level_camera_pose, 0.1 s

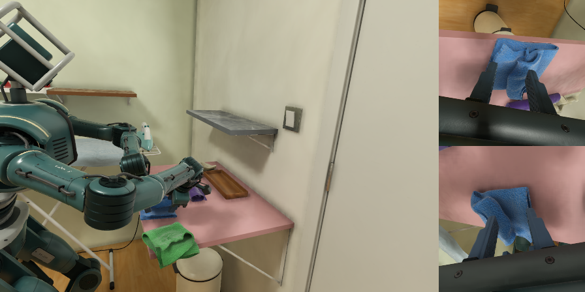R -141 433 800, -35 82 46, 21 55 -81, 40. L -226 430 783, 2 86 51, -42 -46 79, 41. Base. Camera 490, 2 26 97, 100 -7 0
R465608450465582546521555419040 L444607446502586551458454579041 B500500500

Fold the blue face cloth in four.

R464607452468586540523548415056 L443607447505588546458460581055
